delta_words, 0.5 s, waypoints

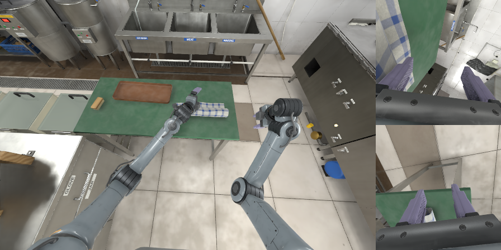R 362 578 314, 2 97 26, -7 26 -96, 50. L 60 596 492, 42 37 83, 4 -92 39, 93. Base. Camera 691, 0 89 45, 100 0 0

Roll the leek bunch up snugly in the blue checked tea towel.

R right 0 L left 1 up 17 near 14 tipaway 0 open 1
